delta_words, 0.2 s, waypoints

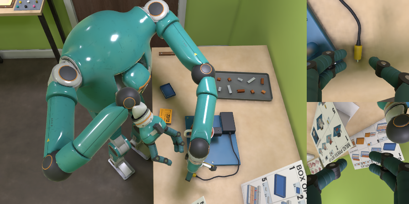R 47 886 379, 56 71 -42, 59 1 81, 36, tips 0 -27 146, 12 26 147, -12 26 147. L 144 1220 447, 0 100 1, -46 1 -89, 36, tips 0 27 145, 12 -26 146, -12 -27 147. Base. Camera 1262, -1 84 55, 100 2 0

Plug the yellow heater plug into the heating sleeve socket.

R right 1 tipaway 0 open 1t500500499i500501500m500500500 L down 2 tipaway 0 open 1t500500500i500500500m500500500 B500500500
